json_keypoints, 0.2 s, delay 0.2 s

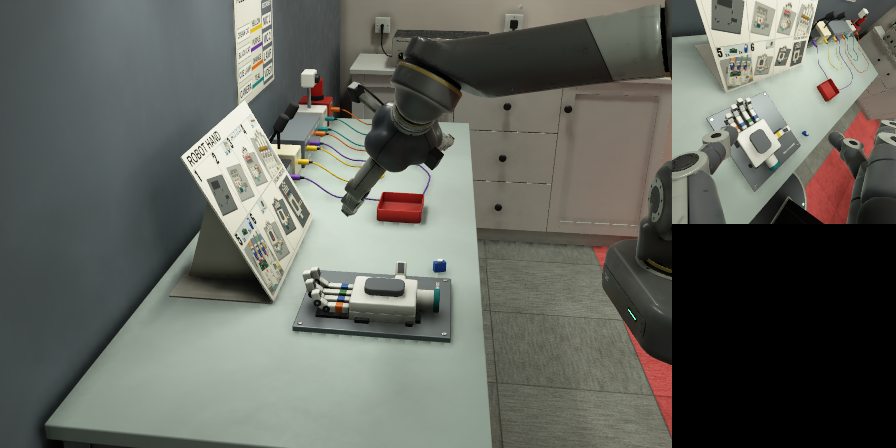R 533 -44 262, 18 -69 -70, -66 -61 43, 123, tips 0 -75 176, 30 122 159, 0 72 178, -30 122 159. Camera 578 1099 643, 2 -93 -38, -100 -3 0
{"arm": {"points": [511.7, 38.4, 346.3, 580.8, 0.1, 231.0, 486.0, -88.1, 292.6], "thumb": [0.0, -74.6, 176.0], "index": [30.3, 122.1, 159.4], "middle": [0.0, 72.0, 178.4], "ring": [-30.3, 122.1, 159.4]}}

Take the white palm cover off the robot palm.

{"arm": {"points": [509.0, -0.8, 347.8, 563.9, -2.2, 219.1, 496.1, -117.5, 271.8], "thumb": [0.0, -74.9, 175.8], "index": [30.3, 125.4, 156.1], "middle": [0.0, 72.5, 178.3], "ring": [-30.3, 125.4, 156.1]}}
